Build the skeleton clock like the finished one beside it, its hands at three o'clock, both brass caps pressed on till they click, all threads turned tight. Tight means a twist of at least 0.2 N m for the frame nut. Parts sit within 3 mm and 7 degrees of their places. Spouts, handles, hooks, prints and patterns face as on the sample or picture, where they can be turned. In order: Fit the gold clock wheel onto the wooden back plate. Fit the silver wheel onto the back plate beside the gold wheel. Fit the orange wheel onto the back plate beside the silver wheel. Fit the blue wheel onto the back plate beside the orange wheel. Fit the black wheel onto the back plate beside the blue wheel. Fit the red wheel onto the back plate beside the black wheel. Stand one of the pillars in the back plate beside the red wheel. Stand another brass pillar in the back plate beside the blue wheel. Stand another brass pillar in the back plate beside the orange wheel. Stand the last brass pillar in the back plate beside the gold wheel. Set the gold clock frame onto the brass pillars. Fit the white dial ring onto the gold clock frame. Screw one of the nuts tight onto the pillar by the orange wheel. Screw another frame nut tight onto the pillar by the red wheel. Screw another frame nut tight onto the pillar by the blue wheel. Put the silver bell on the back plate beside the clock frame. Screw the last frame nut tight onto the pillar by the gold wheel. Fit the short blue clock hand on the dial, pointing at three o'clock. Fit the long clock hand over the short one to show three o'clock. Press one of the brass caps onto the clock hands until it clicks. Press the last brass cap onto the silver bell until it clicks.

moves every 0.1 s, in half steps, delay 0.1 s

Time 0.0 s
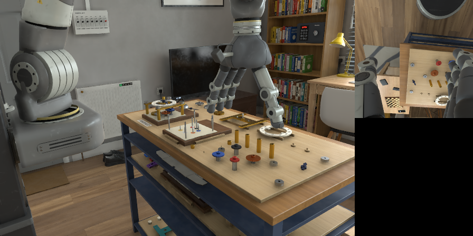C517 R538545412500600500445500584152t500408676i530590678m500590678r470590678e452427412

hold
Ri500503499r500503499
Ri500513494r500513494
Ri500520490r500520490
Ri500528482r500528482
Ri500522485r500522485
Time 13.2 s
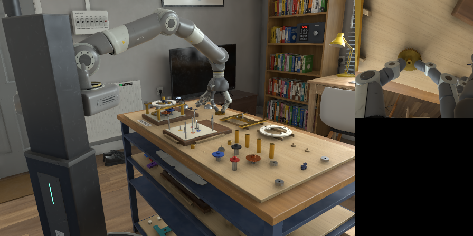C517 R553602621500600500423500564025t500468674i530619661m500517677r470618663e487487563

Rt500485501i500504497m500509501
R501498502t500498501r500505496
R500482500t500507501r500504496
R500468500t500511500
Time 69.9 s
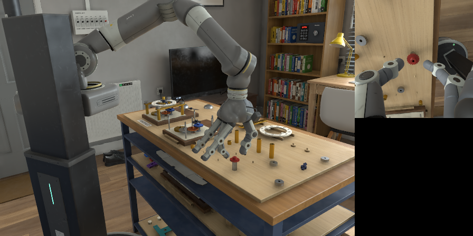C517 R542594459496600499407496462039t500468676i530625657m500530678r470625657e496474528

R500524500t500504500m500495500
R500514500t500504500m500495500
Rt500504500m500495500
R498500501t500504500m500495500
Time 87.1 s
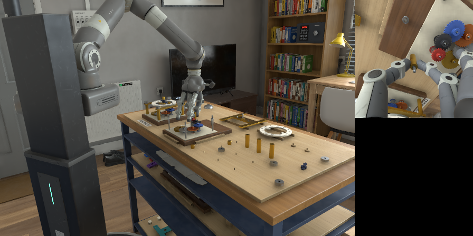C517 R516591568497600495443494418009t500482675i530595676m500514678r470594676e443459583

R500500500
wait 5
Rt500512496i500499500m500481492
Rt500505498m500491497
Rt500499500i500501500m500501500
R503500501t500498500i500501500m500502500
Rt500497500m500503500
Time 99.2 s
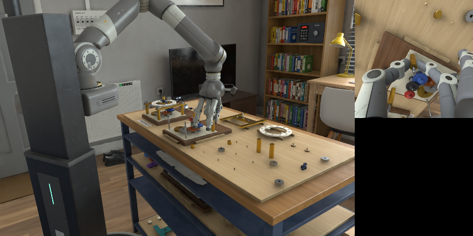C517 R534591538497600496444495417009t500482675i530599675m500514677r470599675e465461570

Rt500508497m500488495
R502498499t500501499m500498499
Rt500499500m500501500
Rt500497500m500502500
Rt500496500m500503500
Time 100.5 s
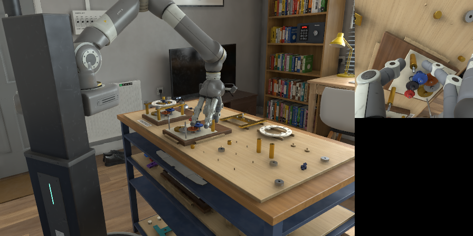C517 R534590538497600496444495417034t500470676i530619662m500528678r470620661e464460569

R531464460
R556472430i500504496
R573486408
R580496397498500501500i500502498
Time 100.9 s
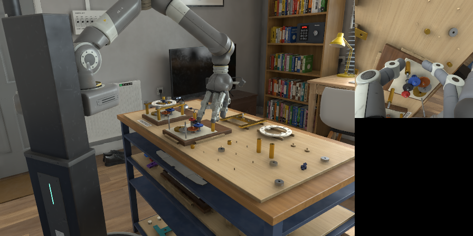C517 R543583527497600496445495417034t500470676i530623658m500528678r470624657e468459565

R580504394
R578506398
R573508406
R565510418
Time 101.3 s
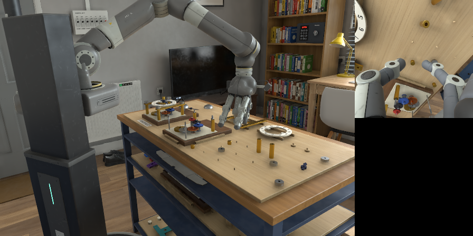C517 R560584504496600495445494417035t500470676i530625657m500528678r470625657e484468551

R552514435
R537518454
R521520473
R508516490
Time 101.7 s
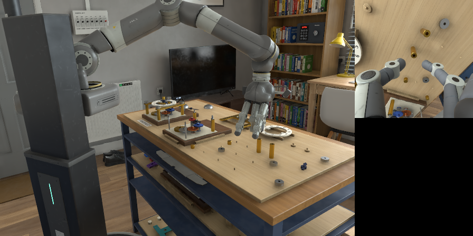C517 R571588491496600495445494417035t500470676i530625657m500528678r470625657e495478538

R502508499
hold
hold
R500510500t500504500m500496500
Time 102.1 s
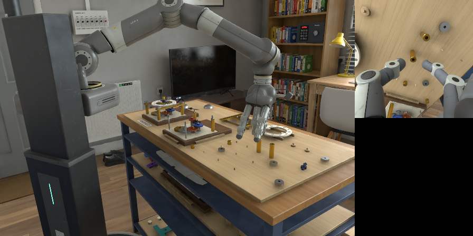C517 R571589490497600495445494417035t500470676i530625657m500528678r470625657e495479538

R500522500
R500532500t500504500m500496500
R500532500t500504500m500496500
R497524499t500504500m500496500
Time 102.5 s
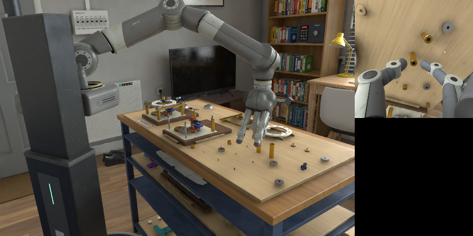C517 R571594490497600495445494417027t500474676i530625657m500524678r470625657e496481538

R500514500t500504500m500496500
Rt500504500m500496500
R500500500t500504500m500496500
Rt500504500m500496500
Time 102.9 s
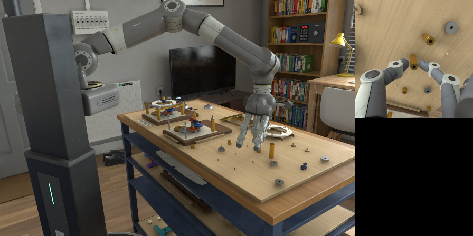C517 R571597490497600495445494417017t500478675i530625657m500519678r470625657e497483538

Rt500504500m500496500
Rt500504500m500496500
Rt500499500m500499500
Rt500504498i500497502m500492497r500498502
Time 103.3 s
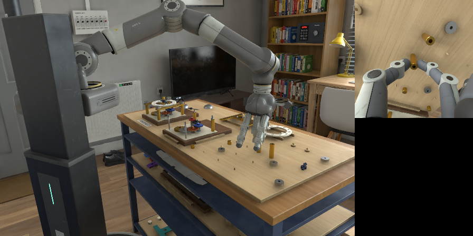C517 R571597490497600495445494417012t500481676i530625657m500517678r470625657e497483538

Rt500509496i500493506m500484493r500494505
R500498500t500514494i500493506m500479490r500493506
R500484500i500492506m500481491r500492506
R496468500i500492506m500481492r500492506
R476456510t500513495i500492506r500492506
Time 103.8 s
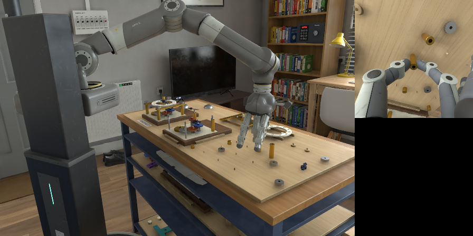C517 R571596490497600495445494417009t500482675i530618663m500514677r470618663e497482538

R450452522i500492505r500492505
R425452534i500492505r500492505
R406456542i500492505m500480491r500492505
R397462547i500492505r500492505
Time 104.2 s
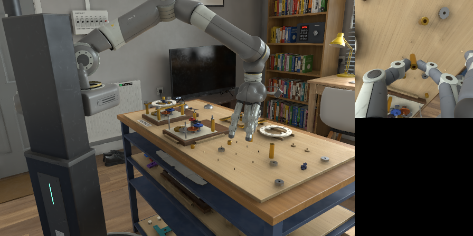C517 R561586495497600495444495417009t500482675i530608669m500514677r470608669e489470544

R394466549i500492505r500492504
R393466547
R395468546499502503500
R395470546i500498501r500496502
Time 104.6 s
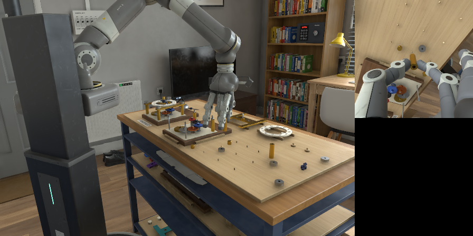C517 R539578505498600495444495417009t500482675i530599675m500514677r470599675e471453553

R397470547
R406474542
R419480536
R435488528
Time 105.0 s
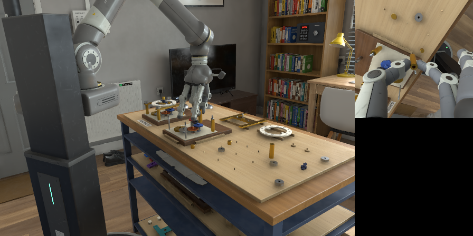C517 R514571516498600495444495418009t500482675i530597676m500514677r470595676e447439556

R448494523
R467502515
R484508508
R495506503
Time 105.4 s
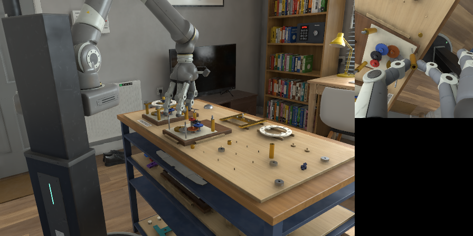C517 R505570520497600495444494418009t500482675i530597676m500514677r470595676e440436556

hold
hold
hold
R502502499
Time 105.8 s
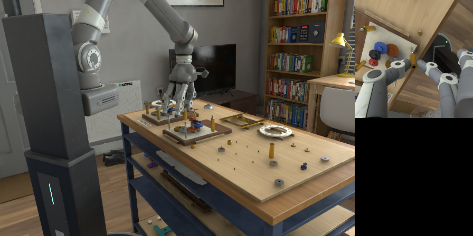C517 R504571520497600495444494417009t500482675i530597676m500514677r470595676e440436556

R502506499
R500508500498500501500
R500510500
R500510500
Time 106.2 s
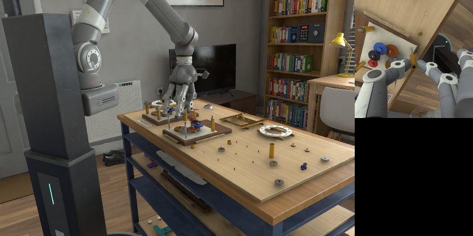C517 R504572520496600494444493418009t500482675i530597676m500514677r470595676e441437557

R500510500
R499510498
R500510500
R500510500
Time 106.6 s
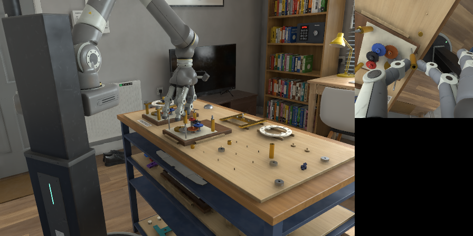C517 R504574520496600494444493418009t500482675i530597676m500514677r470595676e443438558

R500510500
R500510500
R500510500
R500510500
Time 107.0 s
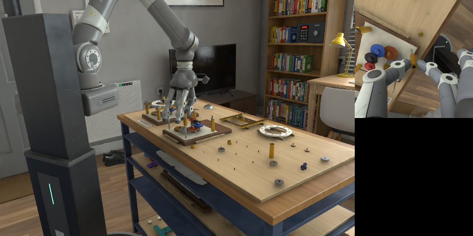C517 R504577520496600494444493418009t500482675i530597676m500514677r470595676e445439559

R500510500
R500510500
R500510500
R500510500
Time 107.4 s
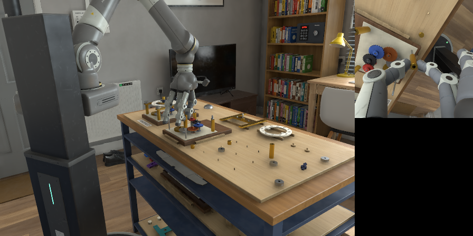C517 R504579520496600494444493418009t500482675i530597676m500514677r470595676e446440559

R500510500
R500510500
R500510500
R500510500
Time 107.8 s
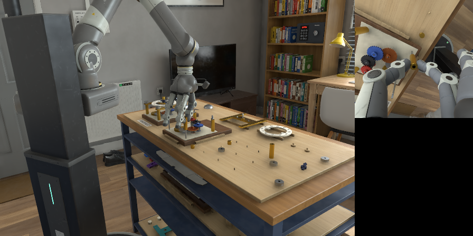C517 R504582520496600494444493418009t500482675i530597676m500514677r470595676e448441560

R500512500
R500510500
R500510500
R500510500
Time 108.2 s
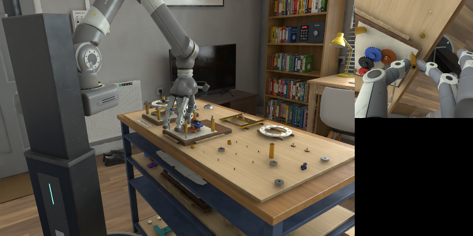C517 R504584520496600494444493418009t500482675i530597676m500514677r470595676e450443560

R500510500
R500510500
R502510499
R502510499
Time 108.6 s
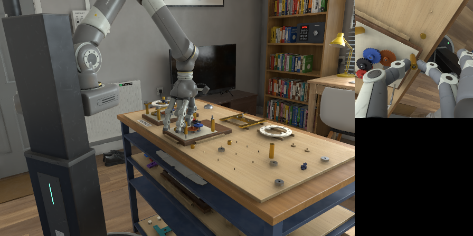C517 R504587520496600494444493418009t500482675i530597676m500514677r470595676e452444561

R500510500
R500510500
R502510499
R502510499
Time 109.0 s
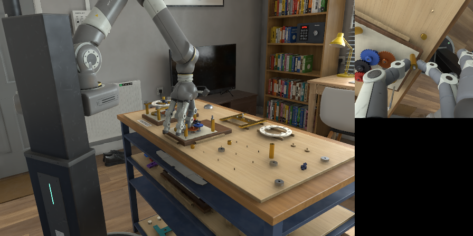C517 R504589520496600494444493417009t500482675i530597676m500514677r470595676e454445561

R500510500
R500510500
R500508500
hold
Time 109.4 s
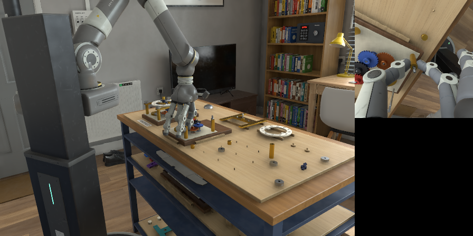C517 R504591520496600494444493418009t500482675i530597676m500514677r470595676e455446561

hold
R500500500
hold
hold
hold
R500500500
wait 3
Rt500509497m500486494
Rt500503499m500496498
Rt500499500m500501500
Rt500498500m500502500
R502502499t500496500m500503500
Rt500495500i500502499m500505500r500502499
R500500500t500489500i500514492m500511500r500515492
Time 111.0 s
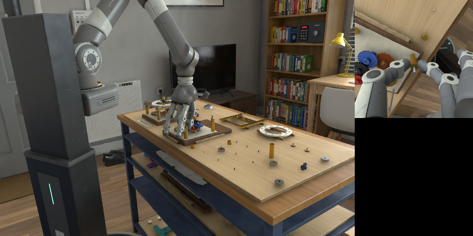C517 R504591520496600494444493418014t500480675i530597676m500517678r470595676e455446561

Rt500491500i500520487r500522487
Ri500520487r500523485
Rt500497501i500513490
R500496500i500509493r500510492
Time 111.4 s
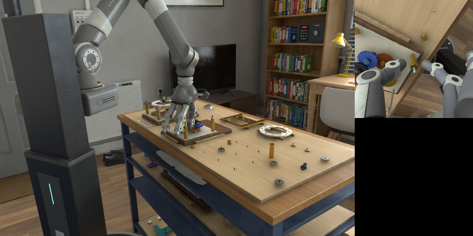C517 R504591520496600494444493418033t500471675i530615665m500527678r470614666e455446561

R500482500i500506495
R507468496r500504497
R533464482
R566468462
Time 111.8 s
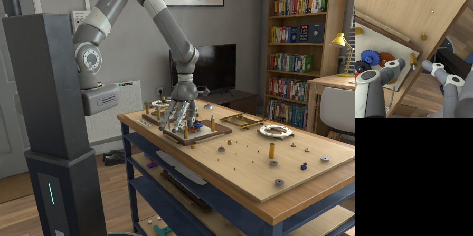C517 R505587520496600494444493418035t500470676i530624657m500528678r470624658e453445561

R594480447
R608492438r500501499
R613500435
R613502435r500502498
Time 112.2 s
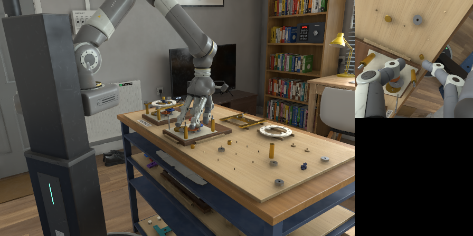C517 R523583509496600494444493418035t500470676i530625657m500528678r470623658e464450557

R613504435
R613504435
R613504435
R609504437
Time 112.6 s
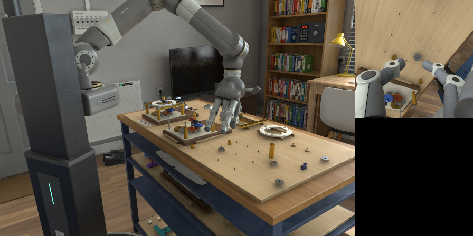C517 R548583495495600494444492418035t500470676i530625657m500528678r470623659e483463547

R601506443502500496500
R591510449
R574512459
R557514470
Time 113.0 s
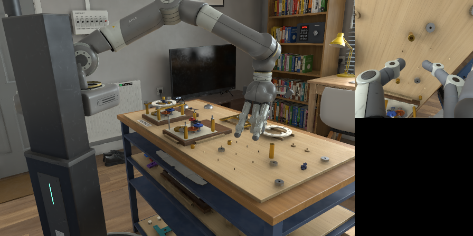C517 R570585482495600495444493418035t500470676i530625657m500528678r470623659e496478533

R533518485
R513518494
R504510500
hold
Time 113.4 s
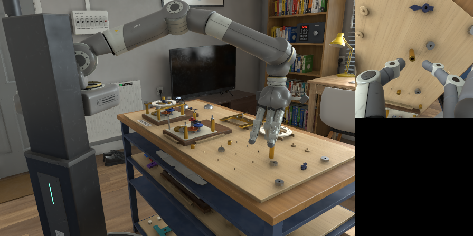C517 R578589477496600495444493417035t500470676i530625657m500528678r470623659e501486527

hold
Rt500501500r500502498
R499510503t500506500m500496501
R500522500
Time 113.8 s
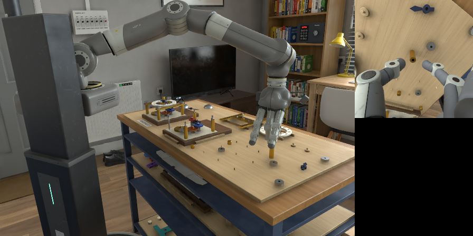C517 R579590477497600495444494417034t500471676i530625657m500528678r470622659e501486527

R500532500m500496500
R500532500t500506500m500494500
R500524500t500505500m500494500
R500512500t500505500
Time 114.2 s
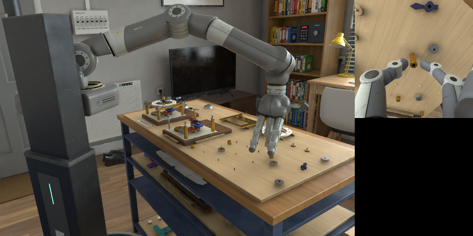C517 R579596477496600495444494418021t500477676i530625657m500522678r470622660e502490527

Rt500505500m500494500
Rt500505500m500494500
Rt500505500m500494500
Rt500501499m500498499
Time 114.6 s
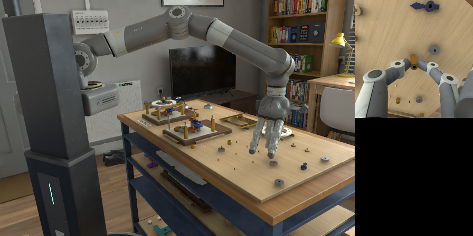C517 R579597477497600495444494417012t500481676i530625657m500517679r470622660e502490527

Rt500506498i500499501m500490496r500501499
Rt500511495i500495504m500482492r500497502
Rt500515494i500491508m500478490r500494505
R500500500r500492506
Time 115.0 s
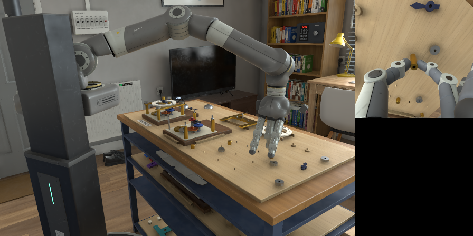C517 R579597477497600495444494417010t500482676i530622660m500515678r470618663e502490527

R500498500t500515494i500492506m500478490r500494504
R500484500t500514494i500492506r500495503
R495468503i500492506r500499501
R476458517i500492505
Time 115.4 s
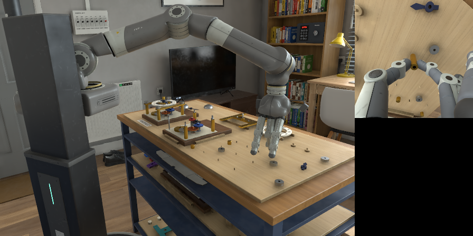C517 R579595477497600495444494417009t500483676i530612667m500515678r470605672e502489527

R452454537i500496503r500503498
R430458557
R414466570498498501500i500498501
R407474574i500500499
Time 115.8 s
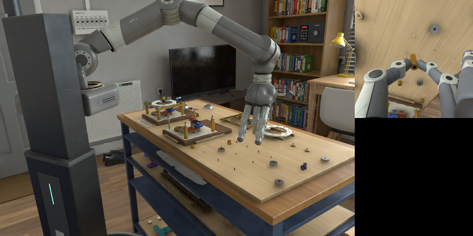C517 R567586487497600495444494417009t500483676i530608671m500515678r470605672e495476536

R405476575
R403478576
R402480574
R404480573
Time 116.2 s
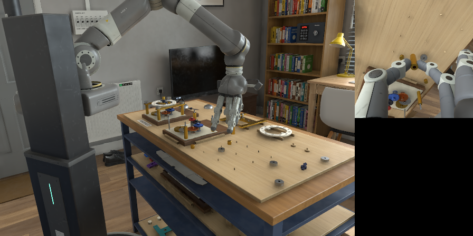C517 R546581503498600494444494417009t500483676i530602674m500515678r470605672e479460550

R405478575
R406478577501498502500
R403480576
R403480576
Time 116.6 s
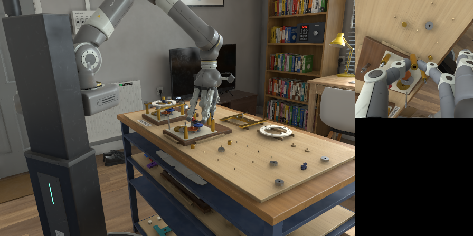C517 R525576520498600495445495417009t500483676i530602674m500515678r470605672e460448559

R405480575
R409480573e405460502
R411482569e415452468
R418484565e427452451
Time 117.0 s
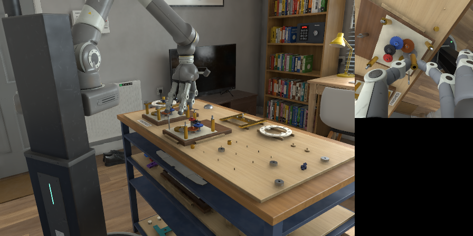C517 R505572536498600495445494417009t500483676i530602674m500515678r470605672e438438561

R427488557e437466463
R439494549e449482482
R451500539
R470504523
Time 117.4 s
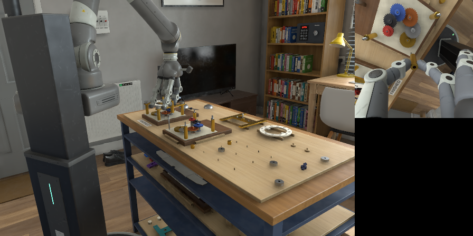C517 R490570548498600495445494417009t500483676i530602674m500515678r470605672e423430554

R484508512
R494508506
hold
hold
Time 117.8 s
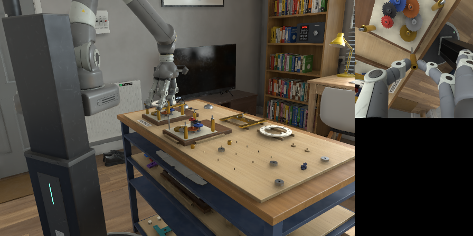C517 R486571551497600495445494417009t500483676i530602674m500515678r470605672e421430554

hold
R500502500
R501506502499500503500
R501510502
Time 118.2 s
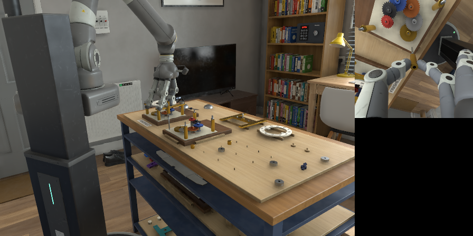C517 R486572551497600495445494417009t500483676i530602674m500515678r470605672e421430554

R502510499
R501510497
R500510500
R501510502
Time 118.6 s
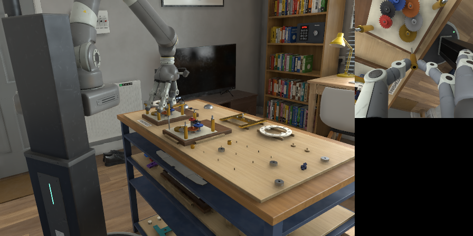C517 R487574550496600494445493417009t500483676i530602674m500515678r470605672e423432557

R500510500
R499510498
R500510500
R500510500
